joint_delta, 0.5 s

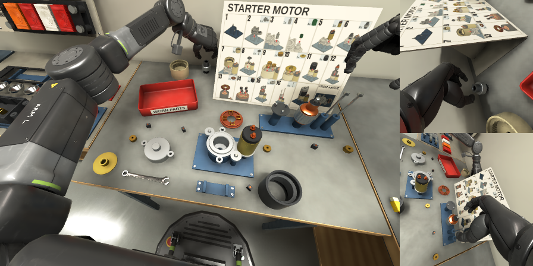R joints 113 67 -73 101 113 -82 -15, 460 -271 1064, 0 0 -100, 57 83 0, 62, tips 15 8 124, 23 85 125, 6 86 125, -10 40 66, -21 39 59. L joints 96 17 -81 41 107 -55 -74, 744 103 899, 44 5 -90, -15 99 -2, 24, tips 15 -19 125, 15 -74 125, 6 -43 75, -10 -41 66, -21 -39 60. Torso joints 198. Base. Camera 139 12 1268, 53 12 -84, 17 -98 -3

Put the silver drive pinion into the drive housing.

Rt500500500i500500500m499500500r500500500l501500499 L482486509470500506473501t500500500i500500500m500500499r500500500l500500500 B500500500
